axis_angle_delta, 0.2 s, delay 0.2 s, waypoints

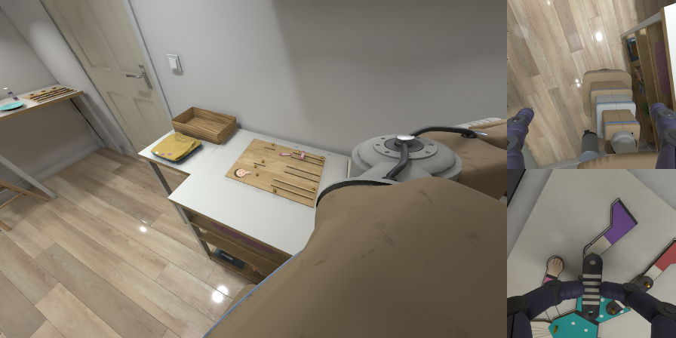R -136 -684 50, 0 0 -100, 67 74 0, 14, tips 0 -15 130, 0 15 131. L 386 144 408, 0 0 -100, 0 -100 0, 126, tips 0 75 146, 0 -74 147. Base. Head -50 45. Camera 69 -66 584, 45 -54 -71, -77 -64 0

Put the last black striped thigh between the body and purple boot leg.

right position: -0.1 0.0 0.0; rotation: 0.23 -0.08 -0.97 1.0; gripper: 0.0; thumb: 0.0 1.0 -0.6; index: 0.0 -1.6 -0.9
left position: -0.3 -0.2 0.2; rotation: -0.23 -0.97 -0.11 0.1
base: 0.0 0.0 0.0
head: 0.2 0.0
